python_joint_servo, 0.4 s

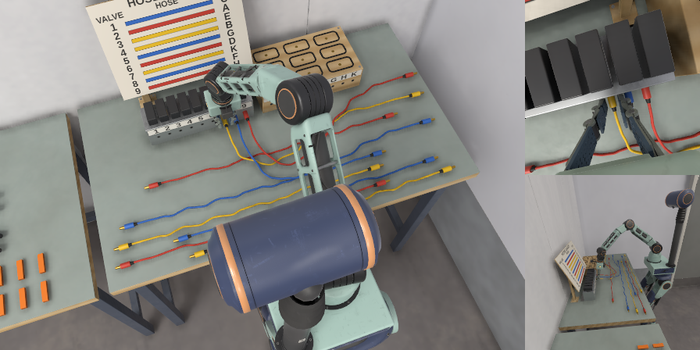R joints 7 46 26 89 -31 41 33, 630 103 56, 19 0 -98, 0 -100 0, 26. Torso joints 381. Base. Camera -208 216 1295, 44 -12 -89, -32 -95 -3
arm.servo_j([0.123, 0.800, 0.455, 1.545, -0.546, 0.724, 0.571])
arm.gripper.move(0.026)
torso.move(0.381)
base.move(0.000, 0.000, 0.000)

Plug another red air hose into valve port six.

arm.servo_j([0.147, 0.757, 0.501, 1.549, -0.534, 0.771, 0.523])
